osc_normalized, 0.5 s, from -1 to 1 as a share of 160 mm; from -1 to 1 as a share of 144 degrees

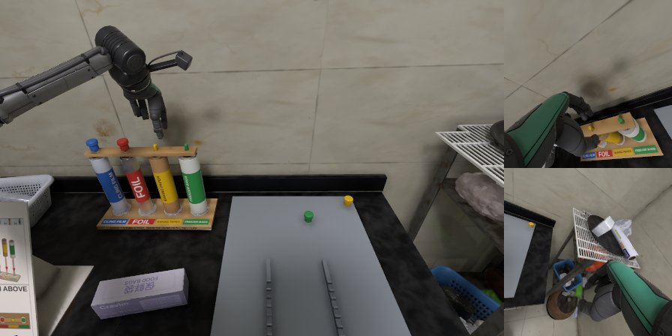R 394 -301 1131, 0 0 -100, 99 -14 0, 11, tips 14 28 124, 15 65 125, 7 44 74, -10 41 66, -22 39 60. L 528 495 1101, 0 1 -100, -77 -64 0, 36, tips 15 -21 124, 24 -72 125, 6 -72 125, -10 -40 66, -22 -39 59. Base. Head 25 30. Camera 118 39 1359, 74 37 -56, 43 -90 -4

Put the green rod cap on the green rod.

[0.000, 0.000, 0.000, 0.000, 0.000, 0.000, 0.76, 0.000, 0.000, 0.000, 0.000, 0.000, 0.000, 0.000, 0.000, 0.000, 0.000, 0.000, 0.000, 0.000, 0.000, 0.000, 0.241, -0.661, -0.203, 0.000, -0.001, -0.127, 0.25, 0.000, 0.000, 0.000, 0.000, 0.000, 0.000, 0.000, 0.000, 0.000, 0.000, 0.000, 0.000, 0.000, 0.000, 0.000, 0.000, 0.000, 0.000, 0.000, 0.000]
